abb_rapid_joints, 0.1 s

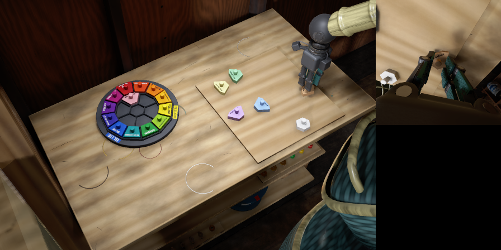R joints 161 49 -8 117 -61 -49 20, 573 -518 61, -1 0 -100, 0 -100 0, 28. Torso joints 447. Base. Camera 37 392 1188, 47 -34 -81, -63 -78 -4
MoveAbsJ [160.8,48.7,-8.3,117.2,-61.2,-48.5,20.2], vmax, fine, tool0;
g_MoveTo 27.7;
Set_torso [446.6];
Set_base [0.0,0.0,0.0];

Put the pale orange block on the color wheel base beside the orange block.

MoveAbsJ [159.5,48.9,-8.3,117.3,-62.1,-47.3,20.8], vmax, fine, tool0;
